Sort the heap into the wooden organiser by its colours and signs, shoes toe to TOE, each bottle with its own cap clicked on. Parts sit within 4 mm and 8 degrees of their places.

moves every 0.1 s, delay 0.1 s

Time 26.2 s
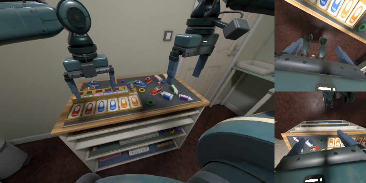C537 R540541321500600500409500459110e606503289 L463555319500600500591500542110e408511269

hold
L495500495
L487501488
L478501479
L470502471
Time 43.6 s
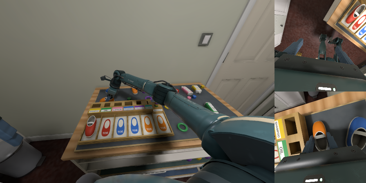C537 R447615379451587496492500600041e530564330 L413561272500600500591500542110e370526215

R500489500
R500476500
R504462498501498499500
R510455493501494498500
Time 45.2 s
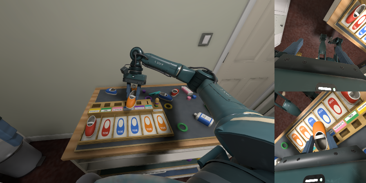C537 R497584344490592462406503534041e567550333 L413561272500600500591500542110e370526215

R542528472492473502500e529507490
R536536476492477503500
R524537483494484502500
R513533491497491501500
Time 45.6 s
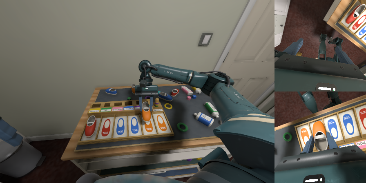C537 R514596332503587451400501497041e579552328 L413561272500600500591500542110e370526215

R505524497
R502514499499499500500
R501506499
hold
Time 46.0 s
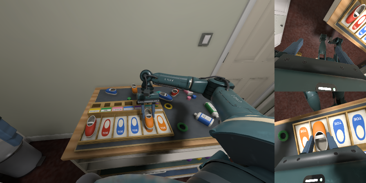C537 R516605330505586449400501492041e581557327 L413561272500600500591500542110e370526215

hold
hold
R500504500
R500509499500501499500
R500511499
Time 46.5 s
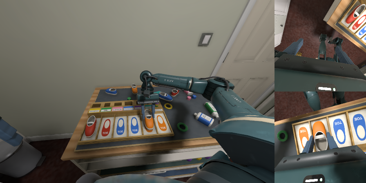C537 R516607330505586449400501492041e582557327 L413561272500600500591500542110e370526215

R499509500
R499507500
R500505500
hold
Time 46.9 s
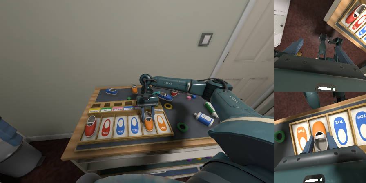C537 R516610330505586449400502493041e581559327 L413561272500600500591500542110e370526215

R500501500
hold
hold
R500500500500500500514
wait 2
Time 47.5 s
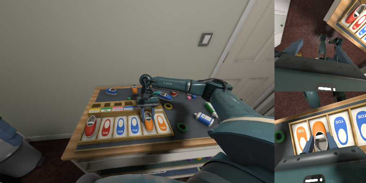C537 R516611330506586449400502493046e581559327 L413561272500600500591500542110e370526215

hold
hold
hold
R502486500
R508473501503500500500
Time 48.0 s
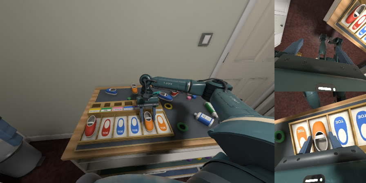C537 R516610330506586449400502493055e581559327 L413561272500600500591500542110e370526215

R528475506510501500500
R550486511518502499495
R562494514522502499500
R564497514523502499500
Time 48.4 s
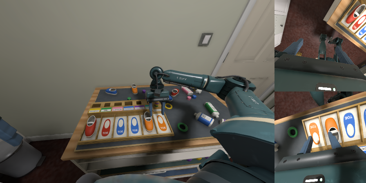C537 R531601333505594466400504495050e592553321 L413561272500600500591500542110e370526215

R564499514523502499500
R564500514523502499500
R564501514523502499500
R565501515523502500500
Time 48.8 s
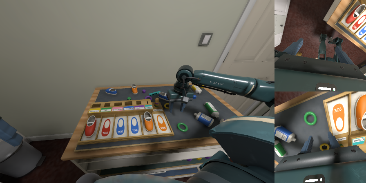C537 R558601339506600499400506500050e614547299 L413561272501600500591500542110e370526215

R565501514523502500500e527484428
R565500514523503500500e519487428
R564500514523503501500e510488433
R565501514523502501500e504491437
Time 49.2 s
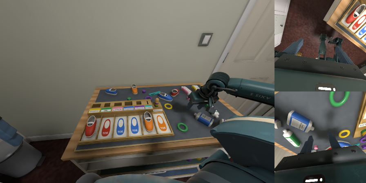C537 R586601344507594532400506505050e625540270 L413561272500600500591500542110e370526215

R565501514524502501500e499498446
R562502514523502501500e497503457
R552504511519502501500e497506470
R540506508515501501500e498507481
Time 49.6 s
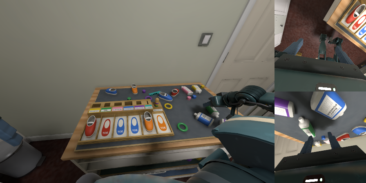C537 R613602349508579560400503508050e625538247 L413561272500600500591500542110e370526215

R525506506510501501500e499506491
R513506503e500503496
R504503502501500500500
hold
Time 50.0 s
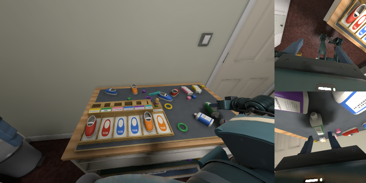C537 R623605350507572569400501509050e625541242 L413561272500600500591500542110e370526215

hold
hold
R500506500e500507500
R501513501
R501517501
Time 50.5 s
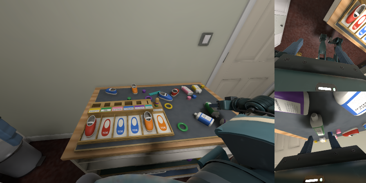C537 R623606350507572569400501509050e625540242 L413560272500600500591500542110e370525215

R501516501
R501517500
R500516500
R500513500
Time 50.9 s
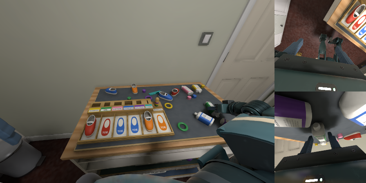C537 R623613350507572569400501509050e625543244 L413560272500600500591500542110e370525215

R500509500
R500505500
hold
hold
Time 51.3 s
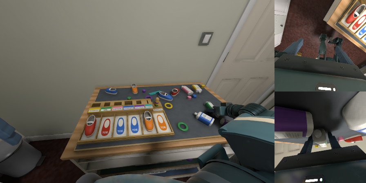C537 R623616351507572569400501509050e626545245 L413560272500600500591500542110e370525215

R500500499500501500493
hold
R500500500
R500500501501500500493
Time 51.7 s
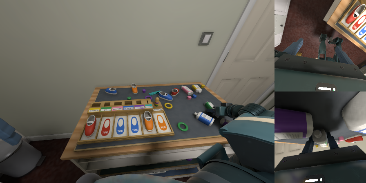C537 R623616350508572569400501510043e626546244 L413560272500600500591500542110e370525215

hold
R500500500500500500493
hold
R500500500500499500493
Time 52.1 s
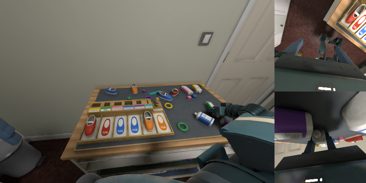C537 R623616350508571570400501510033e625546244 L413560272500600500591500542110e370525215

hold
R500500500500500500493
hold
hold
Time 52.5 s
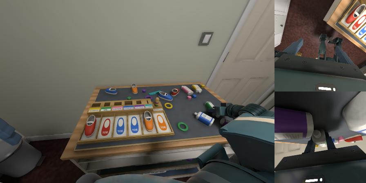C537 R623616350507571570400501509032e626546244 L413560272500600500591500542110e370525215

R500488500e499495497 Le500500500
R498474499e498490494
R492460499500502503500e498486490
R484452500500506506500e498489490
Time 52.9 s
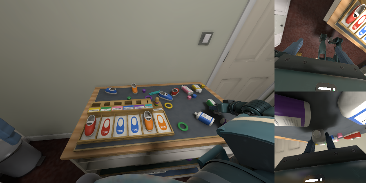C537 R622609350507571570400501510032e625543243 L413559272500600500591500542110e370525215

R471452502501510511500e499497494
R457459502501514516500e500507503
R448467502501518520500e502511512
R443474502501520522500e504514522
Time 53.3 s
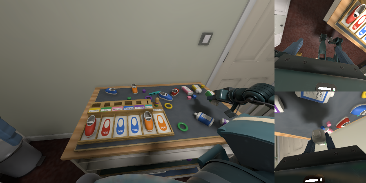C537 R608590351506572569405482527032e625542241 L413560272500600500591500542110e370525215

R441481503501521523500e504513531
R439486503501521523500e503509541
R438489503501521523500e501507548
R438491502501522524500e496503557
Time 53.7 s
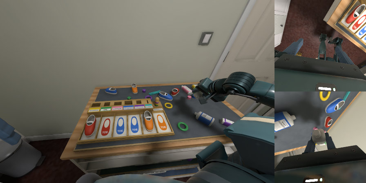C537 R582582353504572569428454552032e626546254 L413559272500600500591500542110e370525215

R437493502500522525500e490499563
R436495502500522525500
R438496503500522524500
R437497502500523524500
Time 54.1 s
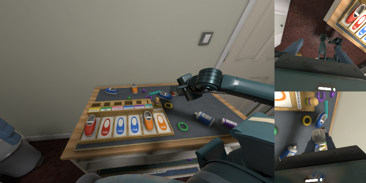C537 R556579355501572570468434568032e623547280 L413559272500600500591500542110e370525215

R436498503500523524500
R436498503500522525500
R435499502499522525500e446491556
R436500502499522524500
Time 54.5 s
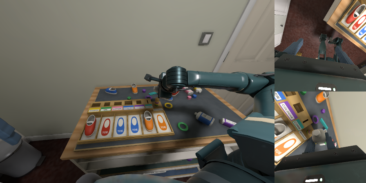C537 R528578357499572570516431571032e606543310 L413559272500600500591500542110e370525215

R436500502499522524500
R435502502499522525500
R436502502499522525500
R435503502498522524500
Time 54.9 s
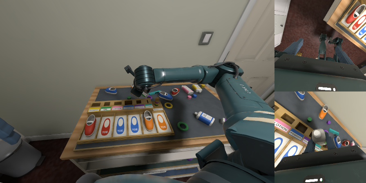C537 R501578358497571570560445558032e580542328 L413559272500600500591500542110e370525216

R435504502498522524500
R436506502498522524500
R438509502498522524500
R440511502498520523500e446505497
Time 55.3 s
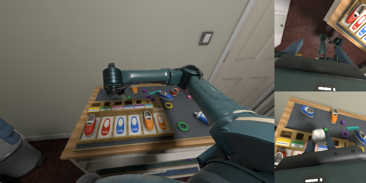C537 R474581360496572569590473534032e553547335 L413559272500600500591500542110e370525216

R450514501499517519500e457500495
R463514501499512514500e468506494
R479513501499507509500
R490509502500503504500
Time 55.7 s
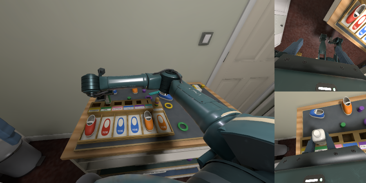C537 R454588361493571570599498512032e532552333 L413560272500600500591500542110e370525215

R497504501500501501500
R499501500
hold
hold
hold
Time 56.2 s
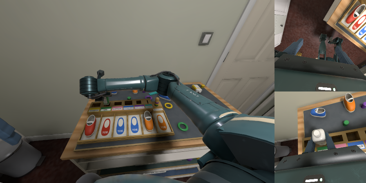C537 R453589361493571570599499511032e531553332 L413559272500600500591500542110e370525215

R500499501501499500500
R500499502503498500500
R500501501
R500503500
R500504500
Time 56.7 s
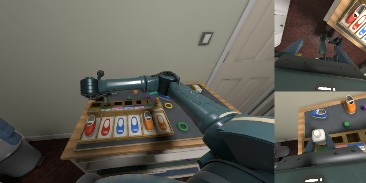C537 R453589361492569572599498513032e532553333 L413559272500600500591500542110e370525215

R500504500
R500505500
R500505500
R501507500
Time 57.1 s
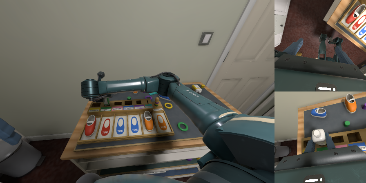C537 R453591361492570571599498513032e532554332 L413559272500600500591500542110e370525215

R501510500
R500512500
R500512500
R500510500
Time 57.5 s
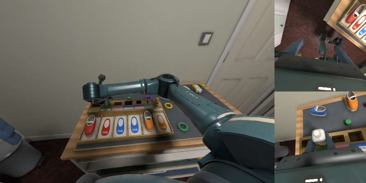C537 R453595361492570571599498513032e532556332 L413559272500600500591500542110e370525215

R500508500
R500506500
R500504500
hold
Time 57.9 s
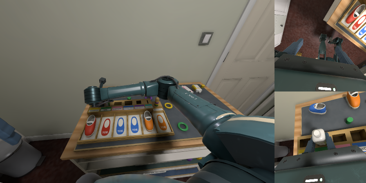C537 R453599361492569571599498513032e532557332 L413559272500600500591500542110e370525215

hold
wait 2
R500499500500500500510
R500500500500500500508
hold
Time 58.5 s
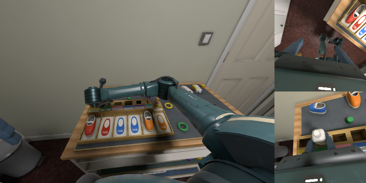C537 R453599361492570571599498513033e532558332 L413559272500600500591500542110e370525215

hold
hold
hold
hold
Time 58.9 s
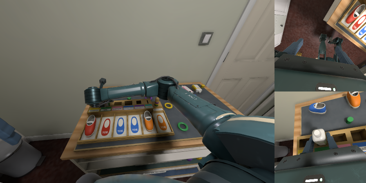C537 R453599361492570571599498513040e532558332 L413559272500600500591500542110e370525215

hold
hold
R500485499
R500468500
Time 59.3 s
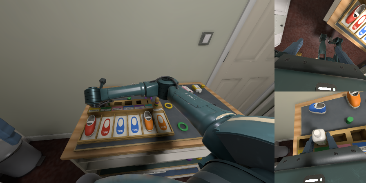C537 R453599361492570571599498513040e532558332 L413559272500600500591500542110e370525215

R502453501
R506446502500500500526
R518445505
R531450509500501500500
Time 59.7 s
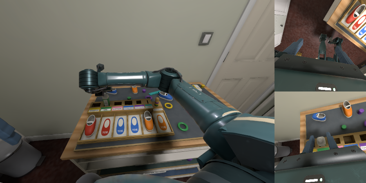C537 R455578362492570571599498513046e533549333 L413559272500600500591500542110e370525215

R544459513
R551468515500501500500
R555476517500502500500e551489500
R558481518
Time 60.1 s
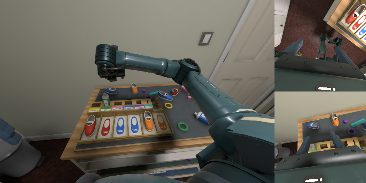C537 R474562367493570571599499511066e548541335 L413559272500600500591500542110e370525215

R559485518500502500500
R559489517
R560491518500502500500
R560493518500502499500
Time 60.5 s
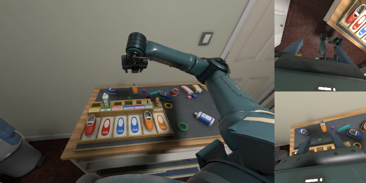C537 R500556374494570571600499509066e571540331 L413560272501600500591500542110e370525215

R560495518499502499500
R560495518500502500500
R561497518500502500500
R560498518500502500500e539500470
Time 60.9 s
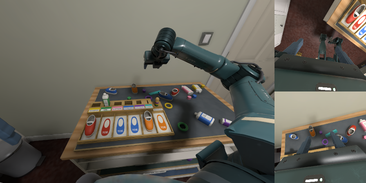C537 R526554381497570571600499506066e592542322 L413559272501600500591500542110e370525215

R559500518
R560501518500502500500
R561503518
R560504518500502500500
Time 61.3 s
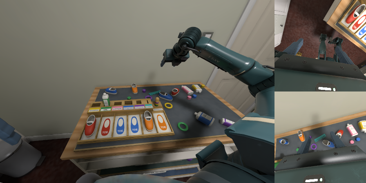C537 R552554389498571571600499504066e607542309 L413559272500600500591500542110e370525215

R560506518500502500500
R559507518
R559509518500502500500
R560512518
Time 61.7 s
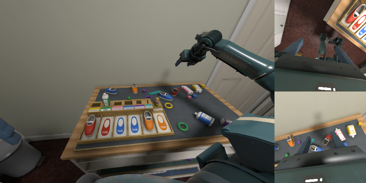C537 R578557396500571571600499502066e615544298 L413559272500600500591500542110e370525215

R558516517501502500500
R557520517
R555525516500502500500
R552530516
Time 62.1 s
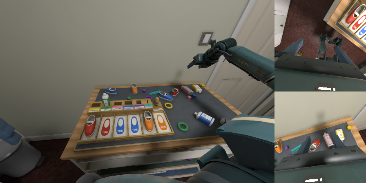C537 R603564402501571571600499499066e618544293 L413559272500600500591500542110e370525215

R548537515
R543543513501501500500
R535550510
R527553508500501500500
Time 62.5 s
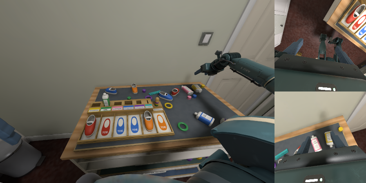C537 R623580407503571571600499498066e618545293 L413559272500600500591500542110e370525215

R518552506
R512546504500501499500
R506533502
R503519501
